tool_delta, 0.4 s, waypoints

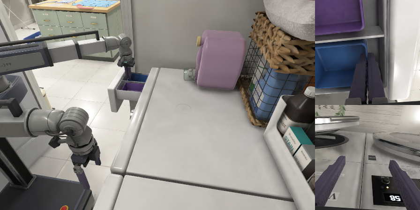R -210 579 361, 0 100 0, 16 0 99, 80. L -162 579 992, 1 99 11, -99 -1 17, 2. Camera 1513, 1 62 79, 100 -2 0

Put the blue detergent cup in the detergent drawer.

R500500500500500500500 L500500500500500499511
